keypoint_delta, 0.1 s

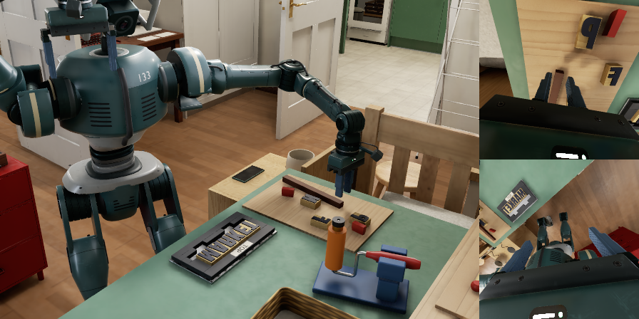R -316 299 1022, 0 100 0, -88 0 -47, 110. L 302 723 1269, 1 100 -1, -73 0 -68, 29. Base. Camera 1627, 0 44 90, 100 -1 0

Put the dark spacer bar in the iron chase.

R500500500 L500504500499500499499500499 B500500500
